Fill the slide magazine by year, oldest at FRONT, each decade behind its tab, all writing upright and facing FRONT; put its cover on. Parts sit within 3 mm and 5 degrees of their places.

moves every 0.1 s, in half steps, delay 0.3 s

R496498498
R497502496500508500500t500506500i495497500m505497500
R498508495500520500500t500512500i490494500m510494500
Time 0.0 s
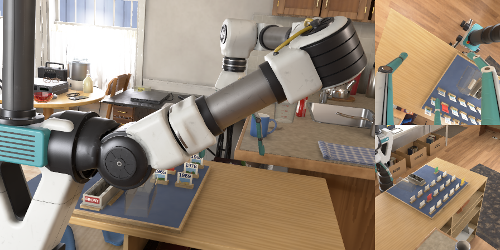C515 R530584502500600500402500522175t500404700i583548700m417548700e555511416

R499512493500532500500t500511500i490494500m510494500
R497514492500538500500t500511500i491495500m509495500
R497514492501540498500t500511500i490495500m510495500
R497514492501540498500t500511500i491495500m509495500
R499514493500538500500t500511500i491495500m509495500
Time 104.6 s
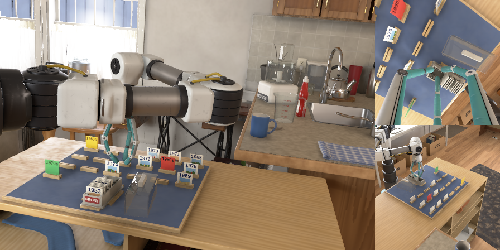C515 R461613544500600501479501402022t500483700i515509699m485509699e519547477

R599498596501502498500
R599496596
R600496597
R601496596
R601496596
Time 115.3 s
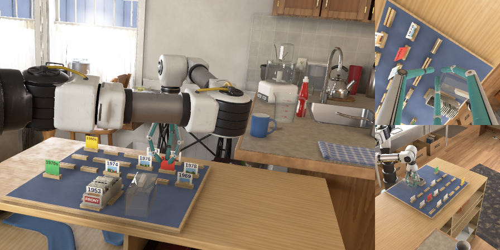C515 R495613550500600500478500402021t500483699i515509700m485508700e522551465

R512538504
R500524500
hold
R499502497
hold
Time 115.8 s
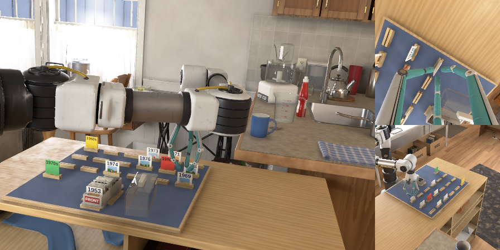C515 R506622554500600499478500402021t500483699i515509700m485508700e522551466

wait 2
R498506495499502502500t500504500i495497500m505498500
R499514493
R499518493t500504500i495497500m505497500
R497514496502502501500t500504500i495497500m504497500e502508501
Rt500504500i495497500m504497500e500508500
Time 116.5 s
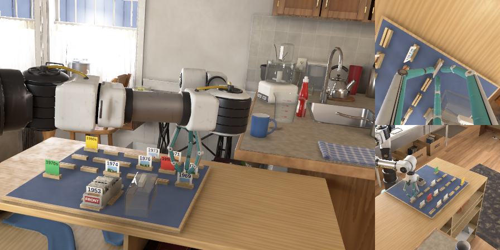C515 R506623554500600500478500402016t500486699i512507700m488507700e522551465

Rt500504500i495497500m505497500
Rt500499500i495497500m505497500
Rt500501500i498498499m502499499
Rt500508497i492495496m508495496
R498494499t500513495i486492492m514492493
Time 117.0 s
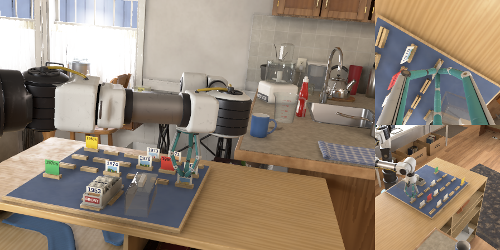C515 R506626554499600500477500403003t500490700i506504700m493504700e522552465

R499474497t500514494i482490491m517490491
R499448497t500513495
R497412496m516490492e498494508
R489386494e496494516
R458390485e497498514
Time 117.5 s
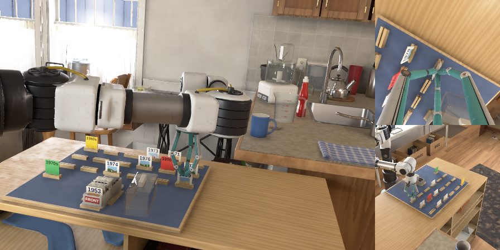C515 R506625554499600500477500403000t500492699i504503699m495503699e522551465

R423412474501500503500
R391448462500498504500e499478497
R375474455501500507500e503480490
R366492450501500512500e502486492
R361496450502500513500e500506500
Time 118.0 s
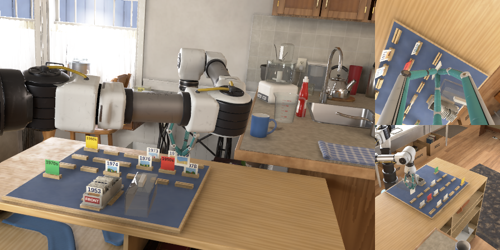C515 R501606552499600501477501403000t500492698i504503699m495503699e522551466

R361498450502500514500
R361498450502500513500
R361500450501500512500
R366504450e491500534
R392524460e493506530
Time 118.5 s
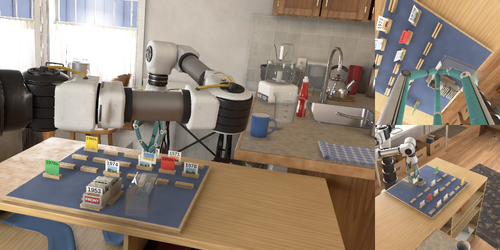C515 R471603541492600503477501403000t500492698i504503699m495503699e522549465

R424548472
R460558486
R484552492
R496534495
R499518497
